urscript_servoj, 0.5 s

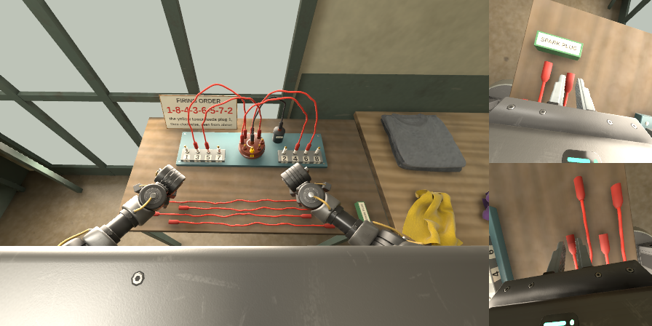R joints 12 18 -48 91 15 -104 -62, 405 -252 37, 0 -42 -91, -100 0 0, 21. L joints 9 25 -40 92 6 -101 -60, 400 343 37, -1 50 -87, 100 1 0, 21. Torso joints 919. Base. Head 0 60. Camera 117 0 818, 50 0 -87, 0 -100 0
servoj([0.2148, 0.3226, -0.8334, 1.5813, 0.2607, -1.8081, -1.0780]) # right
rq_move(207) # right
servoj([0.1499, 0.4408, -0.6955, 1.6038, 0.1105, -1.7666, -1.0494]) # left
rq_move(207) # left
set_torso([0.919])
set_base([0.000, 0.000, 0.0000])
set_head([-0.0010, 1.0476])

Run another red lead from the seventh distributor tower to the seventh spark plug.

servoj([0.2092, 0.3029, -0.8306, 1.5086, 0.2569, -1.7438, -1.0722]) # right
servoj([0.1530, 0.4301, -0.7171, 1.5363, 0.1104, -1.7013, -1.0249]) # left
set_base([0.000, 0.000, 0.0002])
